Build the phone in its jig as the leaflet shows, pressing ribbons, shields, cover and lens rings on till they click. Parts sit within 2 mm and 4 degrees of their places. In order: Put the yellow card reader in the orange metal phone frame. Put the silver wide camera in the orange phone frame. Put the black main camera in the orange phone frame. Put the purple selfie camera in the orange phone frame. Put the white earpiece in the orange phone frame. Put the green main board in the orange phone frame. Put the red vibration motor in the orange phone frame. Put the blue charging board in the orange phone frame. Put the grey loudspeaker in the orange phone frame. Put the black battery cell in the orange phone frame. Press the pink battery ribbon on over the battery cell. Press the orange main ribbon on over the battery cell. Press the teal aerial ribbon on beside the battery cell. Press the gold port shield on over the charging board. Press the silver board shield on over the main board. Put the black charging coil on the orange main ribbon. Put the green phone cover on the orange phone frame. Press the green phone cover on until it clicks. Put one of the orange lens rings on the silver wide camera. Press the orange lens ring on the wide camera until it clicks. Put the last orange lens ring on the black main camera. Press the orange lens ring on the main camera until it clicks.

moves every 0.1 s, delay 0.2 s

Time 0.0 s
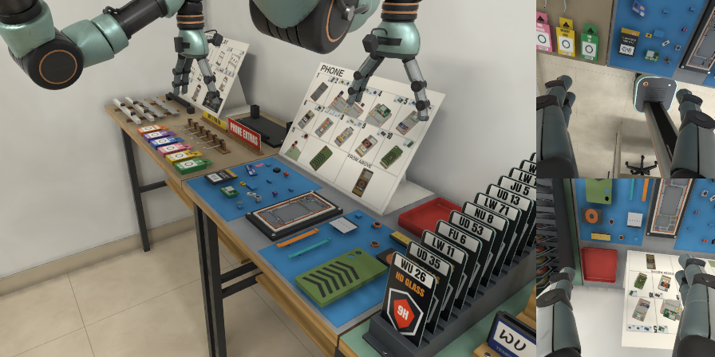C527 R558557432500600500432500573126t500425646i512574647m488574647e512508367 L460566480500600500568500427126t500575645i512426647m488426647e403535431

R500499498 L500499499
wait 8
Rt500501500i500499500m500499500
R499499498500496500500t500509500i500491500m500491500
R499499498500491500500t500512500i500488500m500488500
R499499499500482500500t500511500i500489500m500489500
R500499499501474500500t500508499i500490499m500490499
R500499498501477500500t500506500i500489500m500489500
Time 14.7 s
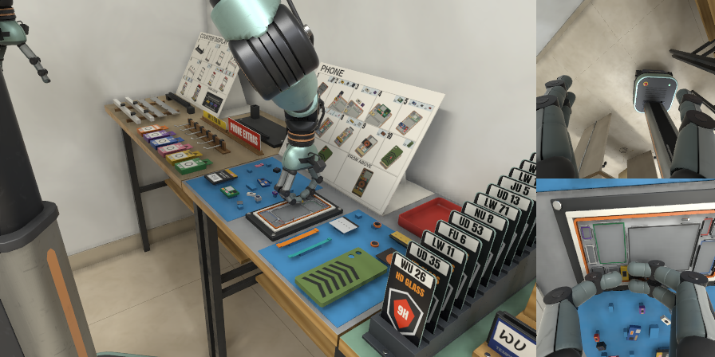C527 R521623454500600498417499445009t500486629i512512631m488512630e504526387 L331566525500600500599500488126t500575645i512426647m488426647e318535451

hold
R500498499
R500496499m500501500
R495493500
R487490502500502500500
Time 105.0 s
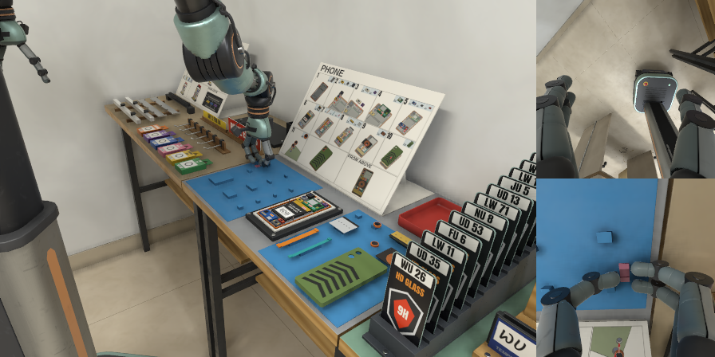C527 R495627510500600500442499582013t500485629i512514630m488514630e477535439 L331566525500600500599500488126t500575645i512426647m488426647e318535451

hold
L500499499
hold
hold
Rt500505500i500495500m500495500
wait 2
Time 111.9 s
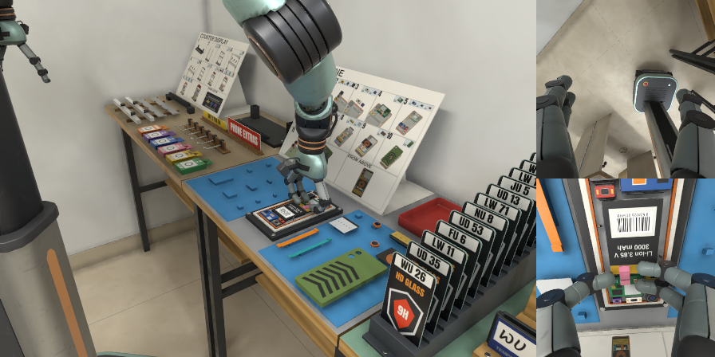C527 R525623445498600503444497583025t500478629i512521631m488518631e510519380 L331566525500600500599500488126t500575645i512426647m488426647e318535451

Ri500499500
Rt500499501
Rt500500501
hold
R500497499t500501502
R499495498t500501502
R497492490t500502500
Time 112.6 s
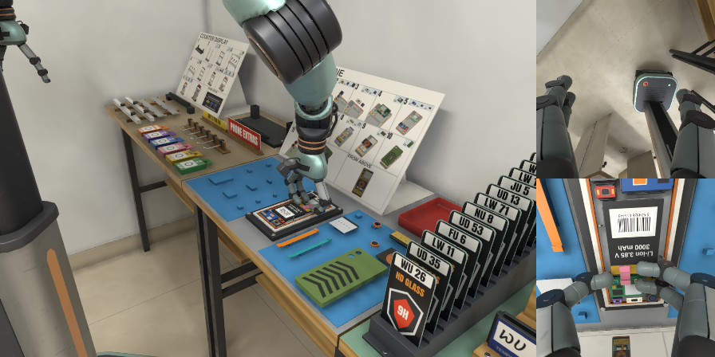C527 R525623445498600503444497583025t500477630i512519630m488519631e510519380 L331566525500600500599500488126t500575645i512426647m488426647e318535451

R494490478500500499500
R489492462499500499500
R485496450
R486500451499500500500
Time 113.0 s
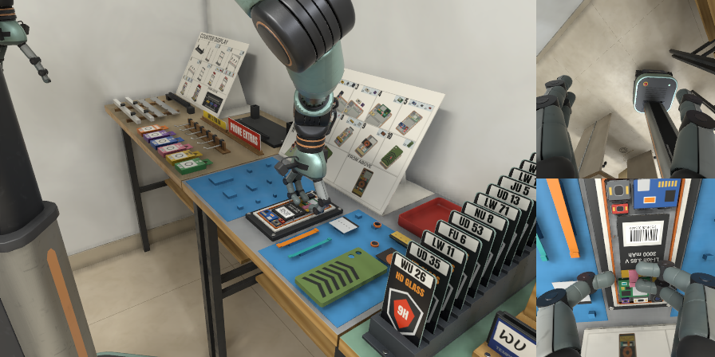C527 R522620437499600502444498583023t500479630i512519630m488519631e514512374 L331566525500600500599500488126t500575645i512426647m488426647e318535451

R488502458499500499500
R491503471
R494504481499500500500
R497504490
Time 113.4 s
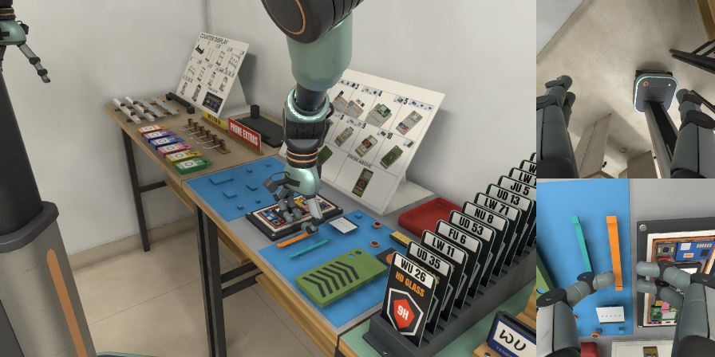C527 R518620420500600501444499583023t500479630i512519630m488519631e514504366 L331566525500600500599500488126t500575645i512426647m488426647e318534451

R499503495
hold
hold
hold
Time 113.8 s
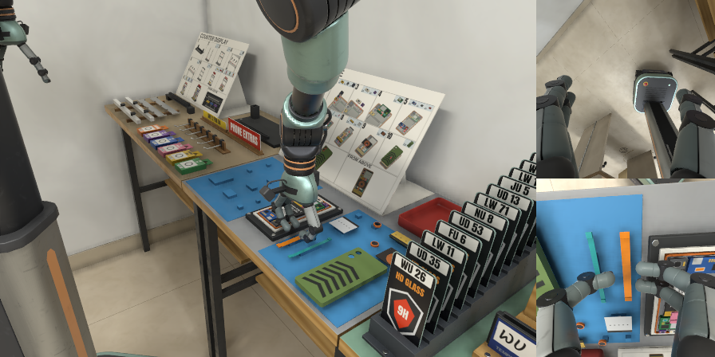C527 R517622417500600500444500583023t500479630i512519630m488519631e513504364 L331566525500600500599500488126t500575645i512426647m488426647e318534452

R499503499t500505500i500495500m500495500
R499507499
R499507499t500505500m500496500
R499506500t500501498i500499499m500499499
R499504499t500501500i500499500m500499500
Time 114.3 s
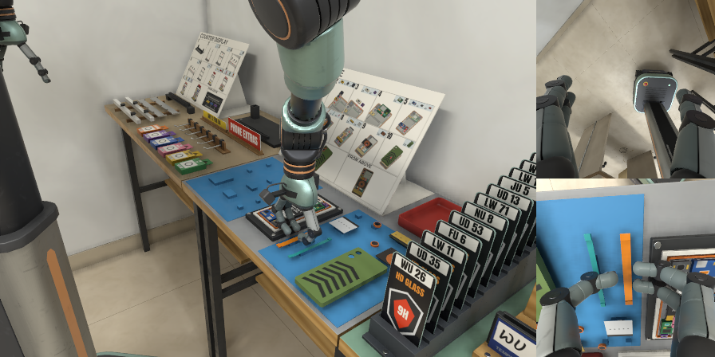C527 R517624417500600500444500583014t500484630i512515630m488514631e511507364 L331566525500600500599500488126t500575645i512426647m488426647e318535452

R500502499t500500499m500498499
R500501499t500501499i500498499
Rt500501500i500499500m500500501
Rt500500501m500501501
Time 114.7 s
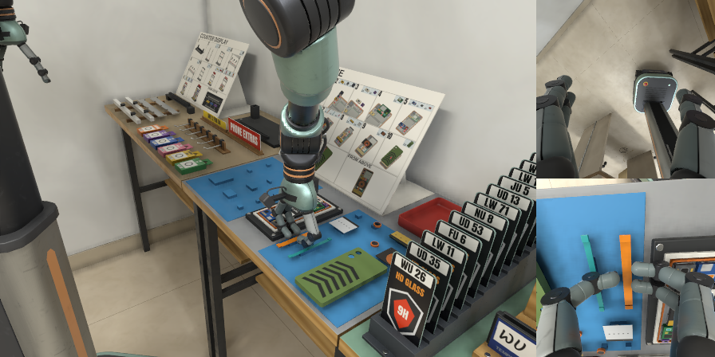C527 R517626417500600500444500583012t500485629i512514630m488513630e510508364 L331566525500600500599500488126t500575645i512426647m488426647e318534452

hold
Rt500504501i500497501m500496500
Rt500505500i500496500m500495500
Rt500505500i500495500m500495500
Rt500504500i500495500m500500499
Rt500501500i500500499
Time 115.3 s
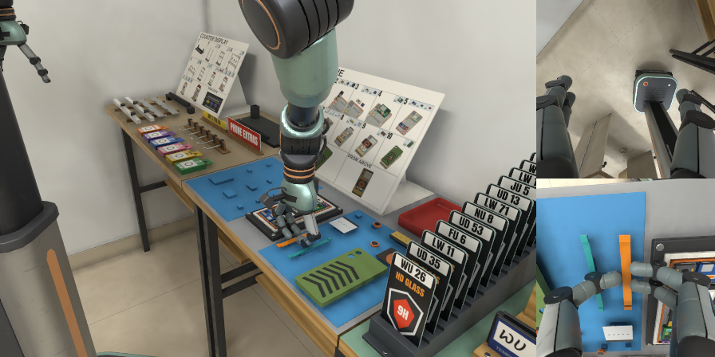C527 R517626418500600500444500583006t500489630i512511631m488511631e510508364 L331566525500600500599500488126t500575645i512426647m488426647e318534452

Rt500501498i500498498m500497498
Ri500497498
R500497499
R500494500
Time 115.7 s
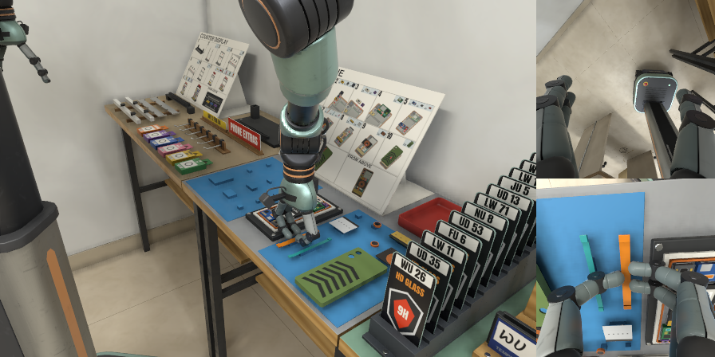C527 R517626417500600500444500583005t500490629i512511631m488511630e510508364 L331566525500600500599500488126t500575645i512426647m488426647e318535452

R499487505
R497483514t500502499
R495483531
R493488545
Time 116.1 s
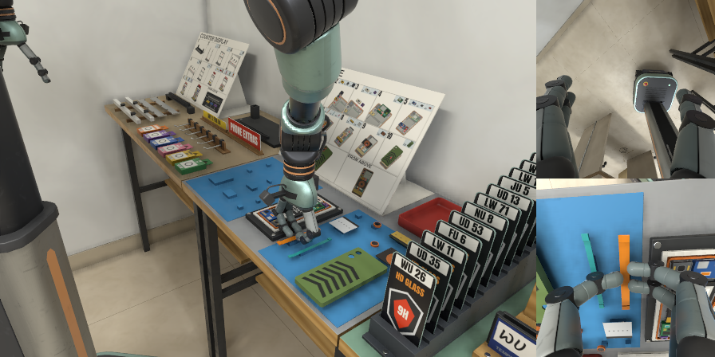C527 R517622419500600500444500583004t500489629i512510631m488510630e513505365 L331566525500600500599500488126t500575645i512426647m488426647e318534452

R492493546
R493497540
R495499528
R497500518
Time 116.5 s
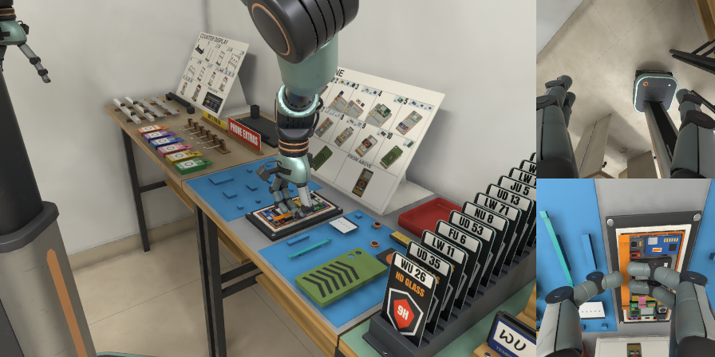C527 R514618436500600500444500583004t500489629i512510631m488510630e510515372 L331566525500600500599500488126t500575645i512426647m488426647e318535451

R498501509
R499501504
hold
R500500500
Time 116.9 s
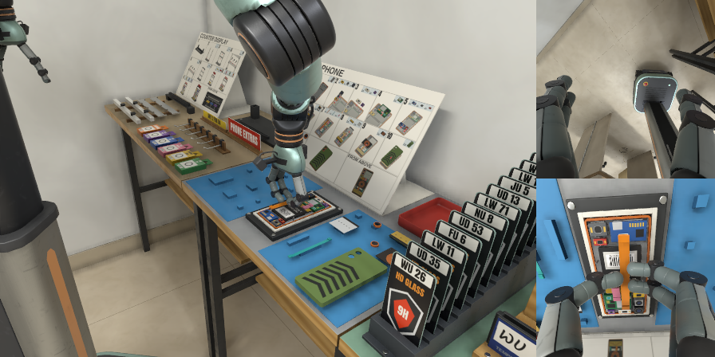C527 R513619443500600500444500583004t500489629i512510631m488510630e507519375 L331566525500600500599500488126t500575645i512426647m488426647e318535451

hold
hold
R500502499501499500500
R500506498501498500500
R500507498500498501500
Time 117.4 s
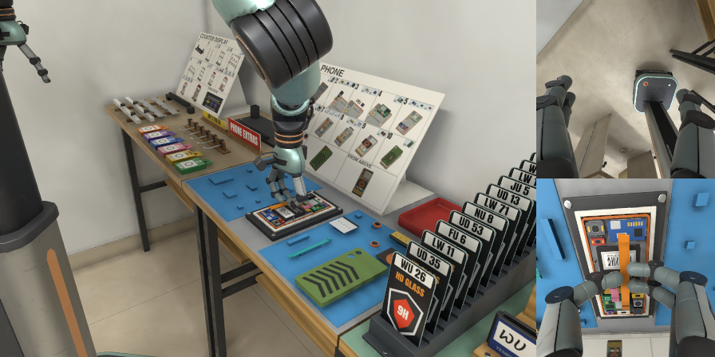C527 R513619443500600500444500583004t500489629i512510631m488510630e506519375 L331566525500600500599500488126t500575645i512426647m488426647e318535451

R500505499
R499504499500499500500
R499503499
hold
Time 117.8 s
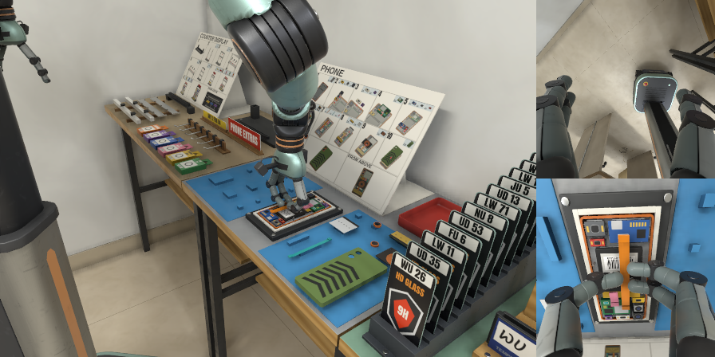C527 R513622443499600500443499582004t500489629i512510631m488510630e505521376 L331566525500600500599500488126t500575645i512426647m488426647e318535451

hold
hold
R500502499
R500506499
R499507500
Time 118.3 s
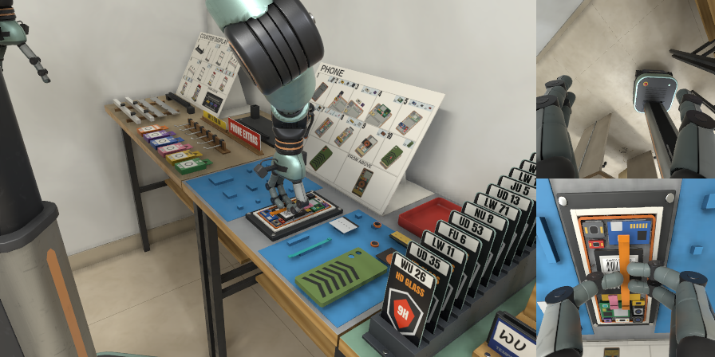C527 R513623443499600500442499582004t500489629i512510631m488510630e504522376 L331566525500600500599500488126t500575645i512426647m488426647e318534451

R500509499
R500510499
hold
R500505498
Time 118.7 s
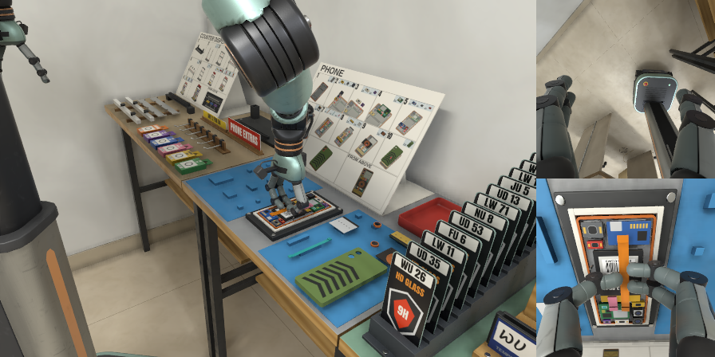C527 R513623443500600501442499581004t500488628i512509629m488509629e503522377 L330566525500600500599500488126t500575645i512426647m488426647e318534451

R500501498
R500499499
R500499499
R500499499
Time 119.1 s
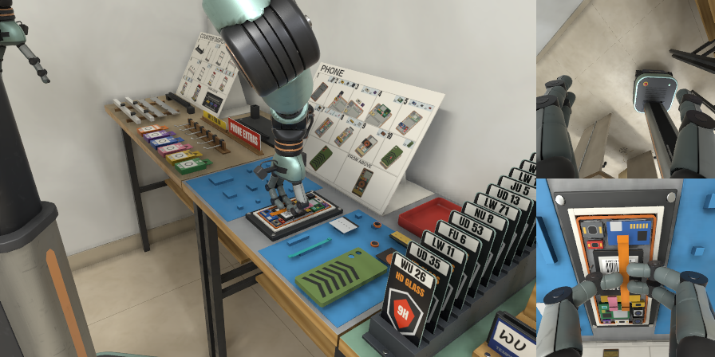C527 R513623443499600501442499581004t500489628i512509630m488509630e504522376 L331566525500600500599500488126t500575645i512426647m488426647e318535451

hold
hold
hold
Rt500501500i500499500
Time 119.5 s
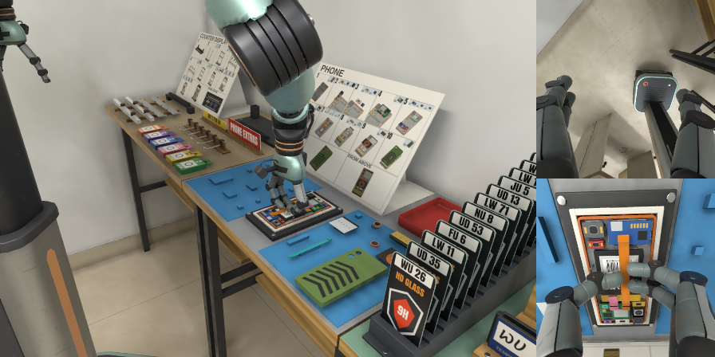C527 R513623443499600501442499582004t500489629i512510630m488509630e504522376 L331566525500600500599500488126t500575645i512426647m488426647e318535451

Rt500500499i500499500m500499500
Rt500498500i500502500m500502500
Rt500497500i500503500m500503500
Rt500495500i500505500m500505500
Rt500491502i500509501m500510501
Rt500490502i500510501m500510501
Rt500491502i500510501m500510501
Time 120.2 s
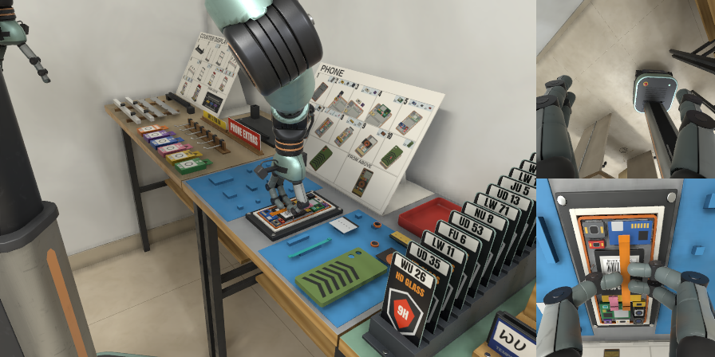C527 R513623443499600500442499582009t500486628i512512630m488511630e504522376 L331566525500600500599500488126t500575645i512426647m488426647e318535451

Rt500493501i500504500m500504500
Ri500500499m500501500
Ri500498500m500498500
Rt500499501
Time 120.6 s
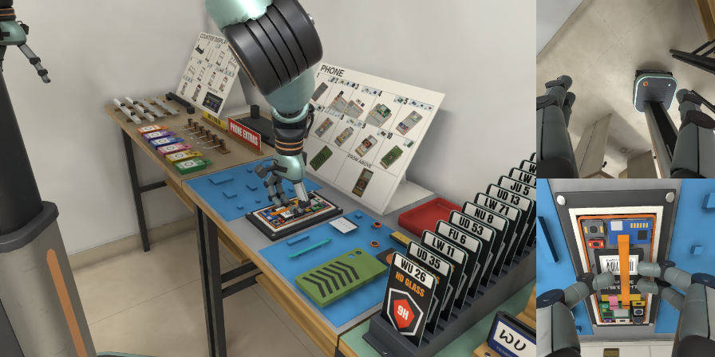C527 R513623443499600500442499582027t500477629i512521631m488521630e504522376 L331566525500600500599500488126t500575645i512426647m488426647e318535451

Rt500503500m500499500
Rt500505499i500499499m500499499
Rt500505499
R499499500
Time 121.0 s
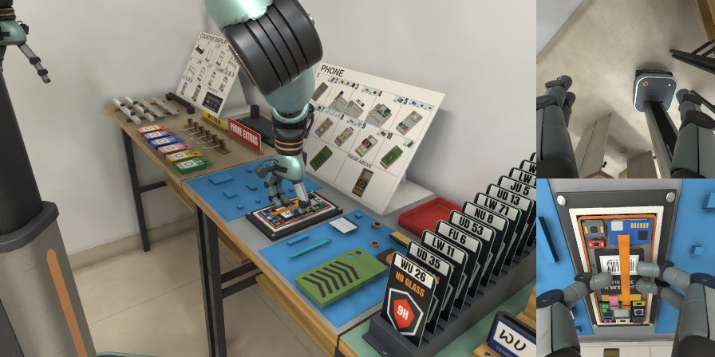C527 R513623443499600500442499582025t500478629i512519630m488519630e504522376 L331566525500600500599500488126t500575645i512426647m488426647e318535451

R499496500t500502500
R500492499t500499501i500501501m500500501
R500486499
R499485499
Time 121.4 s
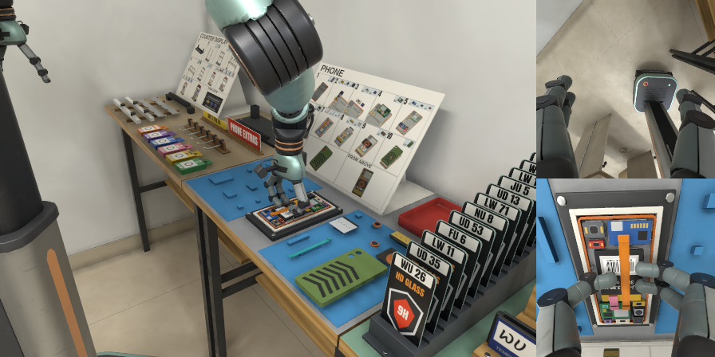C527 R513622443499600501442499582020t500482629i512518630m488519630e505521376 L331566525500600500599500488126t500575645i512426647m488426647e318535451

R499489499
R500494499
hold
hold
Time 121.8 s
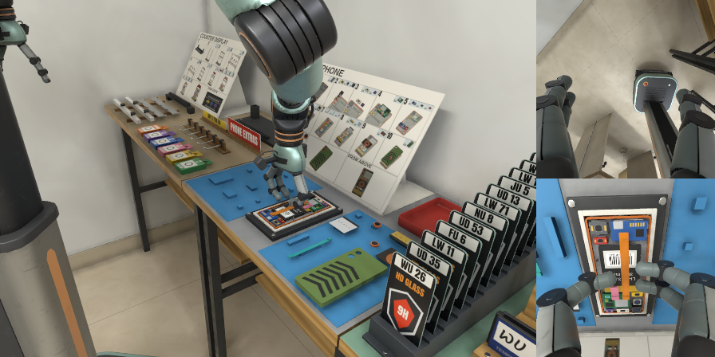C527 R513617443499600501442499582022t500480629i512519630m488519630e508518375 L331566525500600500599500488126t500575645i512426647m488426647e318535451

hold
B498499495
B494496481
B489492463
B485490450
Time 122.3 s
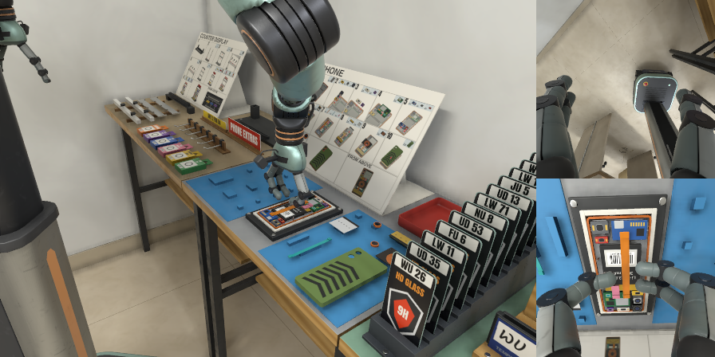C527 R514617442499600500443499582022t500480629i512519630m488519630e508517372 L332566526500600500599500487126t500575645i512426647m488426647e320534452

B484490448
B487492459
B493495478
hold
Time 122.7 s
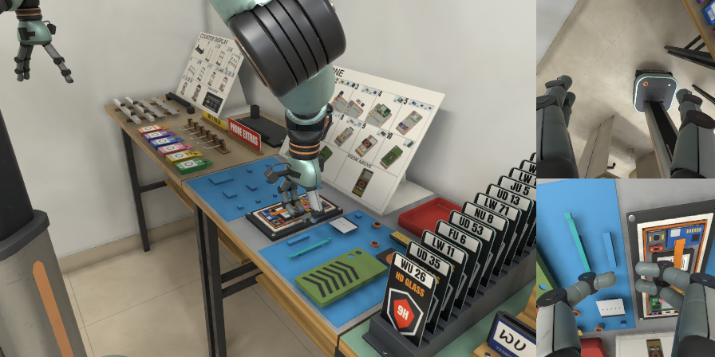C527 R522617419499600501454499589022t500480629i512519630m488519630e507517351 L353565526500600500597500474126t500575645i512426647m488426647e330535456

hold
hold
hold
hold
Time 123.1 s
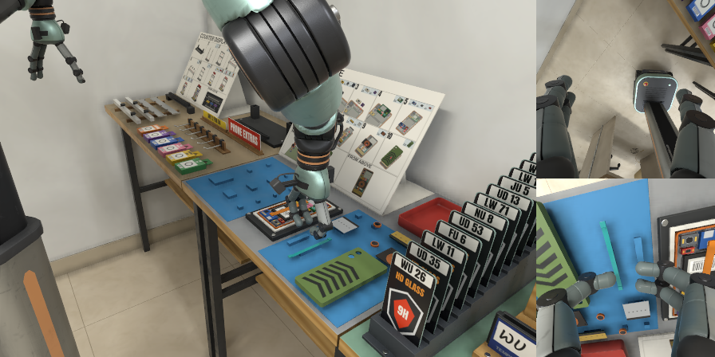C527 R522617416499600501456499590022t500480629i512519630m488519630e506518349 L356566527500600500596500472126t500575645i512426647m488426647e332534456

hold
hold
hold
hold
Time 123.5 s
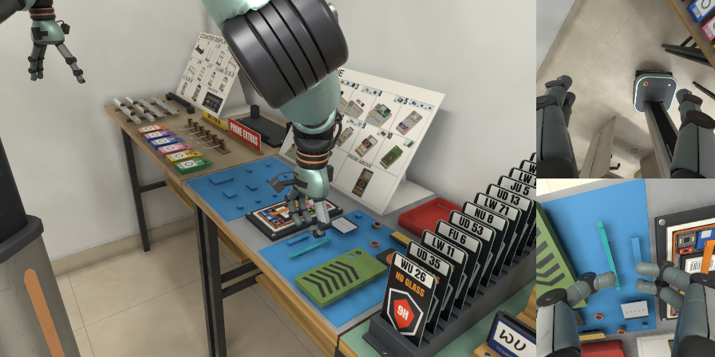C527 R522617415499600501456499590022t500480629i512519630m488519630e506517349 L356566526500600500596500472126t500575645i512426647m488426647e332535456

hold
R500499497500498500500t500504500i500495500m500495500
R500499494500496500500
R501502489500493499500t500501500i500499500m500499500
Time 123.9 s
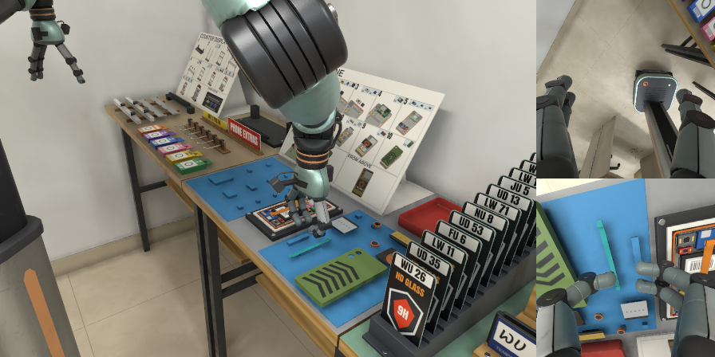C527 R522617416499600501456499590021t500481629i512519630m488519630e507517349 L356566527500600500596500472126t500575645i512426647m488426647e332535456

R501506486500490499500t500502499i500499499m500499499
R501509488500491499500t500501500i500499500m500499500
R499510493t500500499m500498500
R499507497500498500500t500501500i500498500m500498500
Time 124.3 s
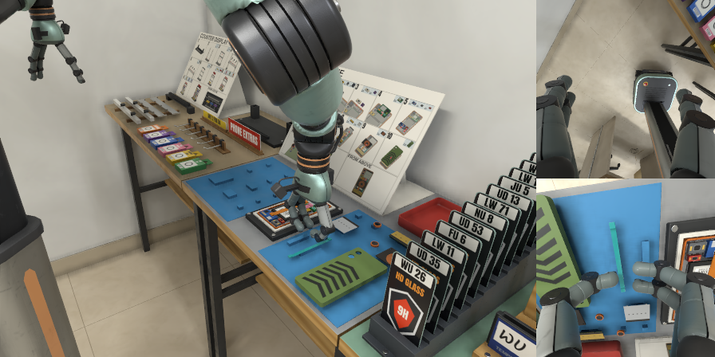C527 R523619411500600500446500584015t500484629i512516630m488515630e506516347 L356566526500600500596500472126t500575645i512426647m488426647e332535456

R500503499t500499500i500501500m500501500
Rt500502500i500499500m500499500
Rt500501501m500500501
Ri500499500
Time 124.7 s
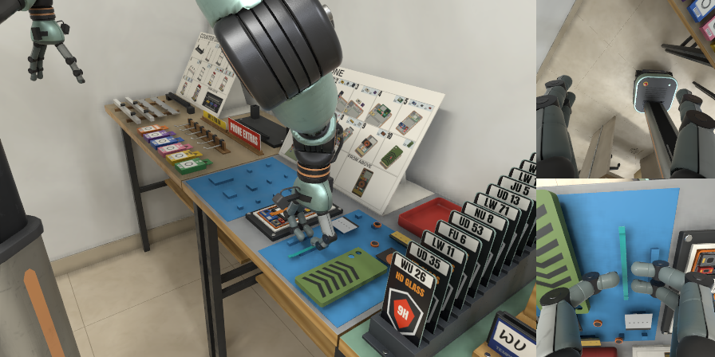C527 R523622410500600500444500583013t500484629i512515630m488514630e505518348 L356566527500600500596500472126t500575645i512426647m488426647e332534456

hold
R499500499
R500503500m500500499
R500506500
R500507500
R500506500
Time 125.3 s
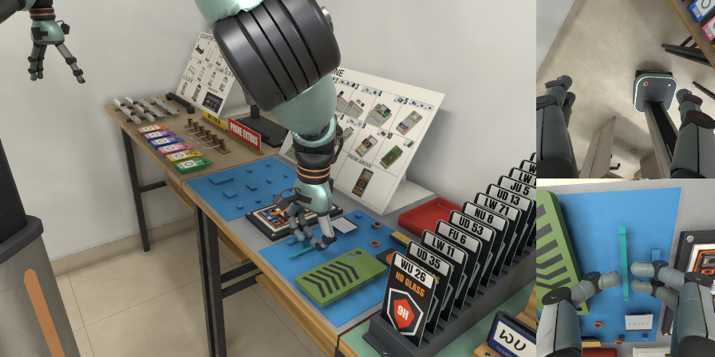C527 R523623410500600500444500583012t500485630i512514630m488514631e504519348 L356566527500600500596500472126t500575645i512426647m488426647e332535456

R499504500
R499503499
hold
hold
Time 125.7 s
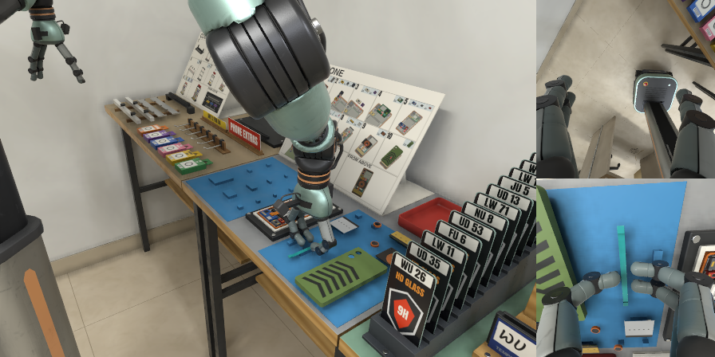C527 R523625411500600500444500583012t500485630i512514630m488514630e502521349 L356566527500600500596500472126t500575645i512426647m488426647e332535456

hold
Rt500505500i500495501m500496501
hold
Rt500505500i500495500m500495500
Rt500504500i500494500m500494500
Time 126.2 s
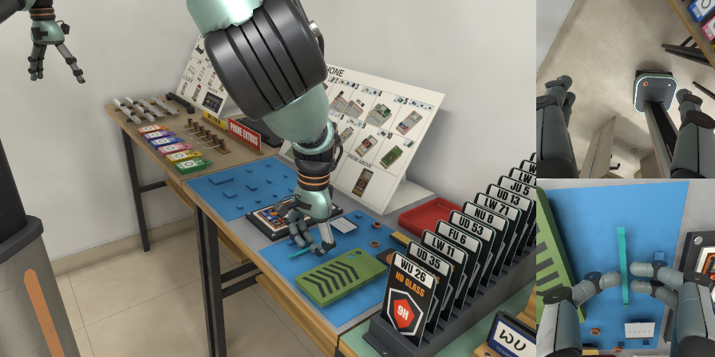C527 R523626411500600500444500583006t500489630i512511631m488511631e502521349 L356566527500600500596500472126t500575645i512426647m488426647e332535456

Rt500499500i500494500m500494500
Rt500500499i500499499m500500499
R499499499t500502497i500499498m500499498
R500496499i500500498
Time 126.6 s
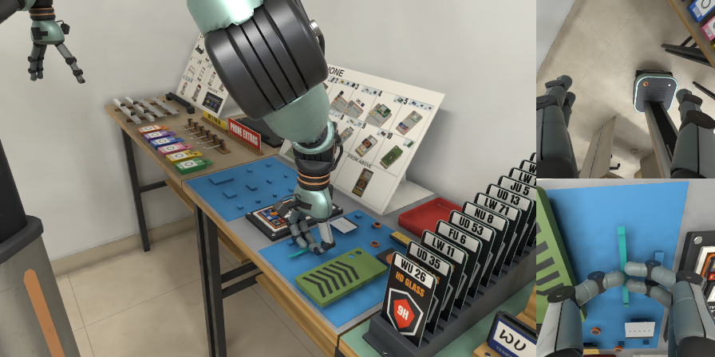C527 R523625411500600500444500583001t500489630i512506631m488507631e502521349 L356566527500600500596500472126t500575645i512426647m488426647e332534456

R499490503t500504498i500499499m500498499
R497484509t500503499
R494483523
R491486540
